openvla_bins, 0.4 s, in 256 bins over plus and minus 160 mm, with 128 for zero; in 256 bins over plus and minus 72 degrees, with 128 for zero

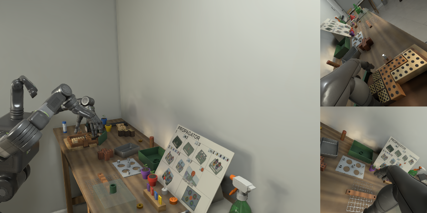R -355 117 1364, 1 97 25, 98 -6 18, 96, tips 15 -12 123, 21 106 124, 4 106 125, -13 107 122, -28 104 102. L -465 179 1891, 1 97 25, -49 -21 85, 96, tips 15 10 123, 24 -104 125, 6 -104 125, -10 -40 65, -21 -40 58. Base. Camera 713, -1 -97 -25

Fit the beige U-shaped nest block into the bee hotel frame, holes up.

128 128 128 128 128 128 255 128 128 128 128 128 128 128 128 128 128 128 128 128 128 128 154 93 165 125 77 117 189 128 115 129 128 139 128 128 139 128 128 128 129 128 129 129 128 128 128
